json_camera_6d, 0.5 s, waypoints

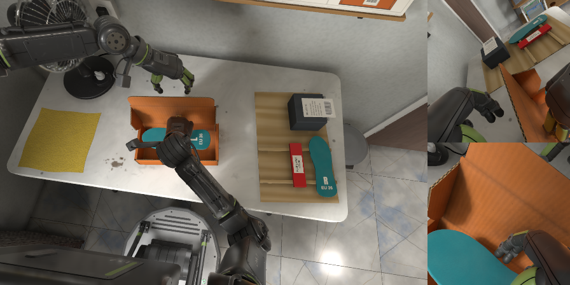R -124 -14 747, -9 34 94, 1 -94 34, 70, tips 15 4 124, 24 89 125, 6 89 125, -10 43 56, -22 42 51. L -119 -158 679, -2 35 94, -99 8 -6, 62, tips 15 -8 124, 24 -86 125, 6 -86 126, -10 -40 66, -21 -40 60. Base. Camera 809, 1 -35 -94
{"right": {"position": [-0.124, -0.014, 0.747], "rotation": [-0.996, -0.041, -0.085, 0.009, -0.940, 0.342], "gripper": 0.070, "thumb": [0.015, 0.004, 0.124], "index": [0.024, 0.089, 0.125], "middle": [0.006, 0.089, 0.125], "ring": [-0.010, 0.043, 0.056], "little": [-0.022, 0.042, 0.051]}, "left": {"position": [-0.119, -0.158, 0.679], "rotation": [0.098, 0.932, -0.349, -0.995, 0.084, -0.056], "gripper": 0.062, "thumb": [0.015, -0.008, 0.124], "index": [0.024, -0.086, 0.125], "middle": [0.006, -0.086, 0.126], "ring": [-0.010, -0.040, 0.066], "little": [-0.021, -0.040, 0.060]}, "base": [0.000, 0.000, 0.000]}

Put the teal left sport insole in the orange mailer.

{"right": {"position": [-0.125, 0.000, 0.787], "rotation": [-0.996, -0.041, -0.085, 0.010, -0.940, 0.342], "gripper": 0.055, "thumb": [0.016, 0.016, 0.124], "index": [0.023, 0.081, 0.125], "middle": [0.006, 0.083, 0.125], "ring": [-0.011, 0.043, 0.055], "little": [-0.022, 0.042, 0.051]}, "left": {"position": [-0.120, -0.158, 0.679], "rotation": [0.099, 0.932, -0.347, -0.995, 0.085, -0.058], "gripper": 0.062, "thumb": [0.015, -0.009, 0.124], "index": [0.024, -0.086, 0.125], "middle": [0.006, -0.087, 0.126], "ring": [-0.010, -0.040, 0.066], "little": [-0.021, -0.040, 0.059]}, "base": [0.000, 0.000, 0.000]}
